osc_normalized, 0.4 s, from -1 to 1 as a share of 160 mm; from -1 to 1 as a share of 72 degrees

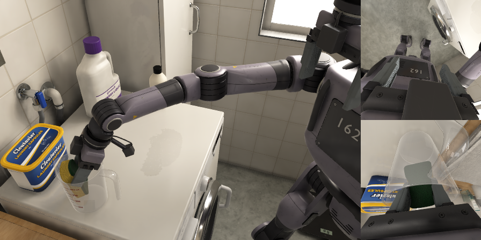R 726 -335 965, 51 -10 -86, 19 98 0, 46. L 276 -46 1289, 0 0 -100, 0 -100 0, 94. Camera 701 241 1589, -33 -69 -65, -90 43 0

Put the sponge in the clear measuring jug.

[0.001, -0.001, -0.040, 0.000, 0.000, 0.000, 0.04, 0.000, 0.000, 0.000, 0.000, 0.000, 0.000, -1.00]
